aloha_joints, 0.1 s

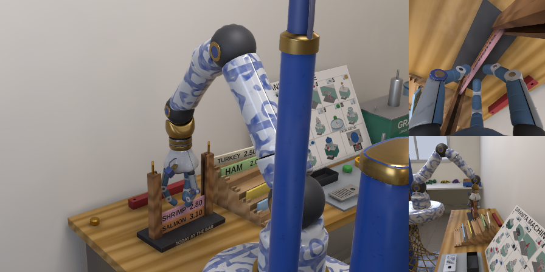R joints -1 32 -7 106 6 46 -15, 497 -33 88, -6 1 -100, 99 10 -6, 27, tips 0 -21 146, 18 11 146, -18 10 146. Torso joints 528. Base. Camera -671 797 865, 73 -56 -38, -61 -79 1
[-0.014, 0.559, -0.119, 1.849, 0.097, 0.800, -0.258, 0.19, 0.000, -0.021, 0.146, 0.018, 0.011, 0.146, -0.018, 0.010, 0.146, 0.528, 0.000, 0.000, 0.000]

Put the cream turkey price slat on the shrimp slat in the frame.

[-0.023, 0.472, -0.129, 1.815, 0.082, 0.921, -0.237, 0.19, 0.000, -0.021, 0.146, 0.018, 0.011, 0.146, -0.019, 0.011, 0.147, 0.528, 0.000, 0.000, 0.000]
